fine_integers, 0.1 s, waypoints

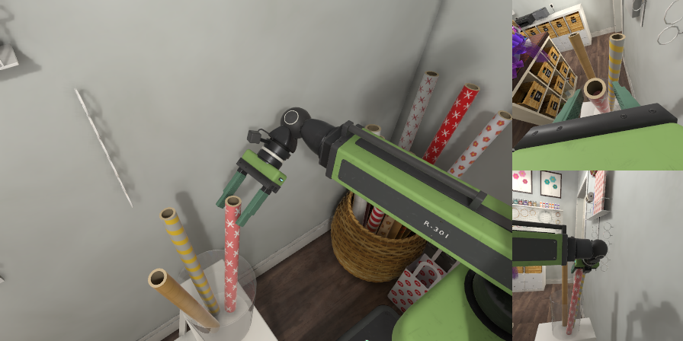R 533 305 1058, -14 82 -56, 99 13 -6, 64. Camera 107 512 1719, 56 -37 -74, -56 -83 -2
53315,30460,105804,-15265,-16787,-7419,6385

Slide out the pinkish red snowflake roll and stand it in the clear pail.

53859,29492,105310,-15278,-16797,-7408,6385
